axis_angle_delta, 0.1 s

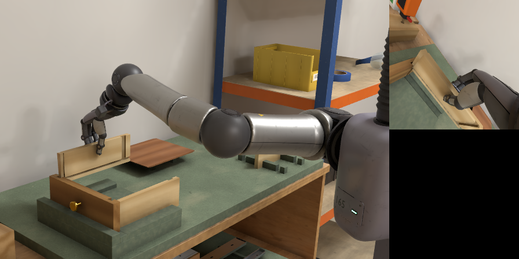R 521 -432 176, -3 0 -100, 57 -82 -2, 8, tips 13 28 105, 18 48 105, 3 48 106, -10 47 102. Base. Camera 737 798 612, -33 -90 -30, -94 34 4

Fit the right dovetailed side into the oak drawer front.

position: 0.0 0.0 -0.6; gripper: 0.0; thumb: -0.1 0.9 -0.3; index: -0.1 -0.4 -0.1; middle: 0.1 -0.4 -0.1; ring: 0.0 -0.1 0.0
base: 0.0 0.0 0.0
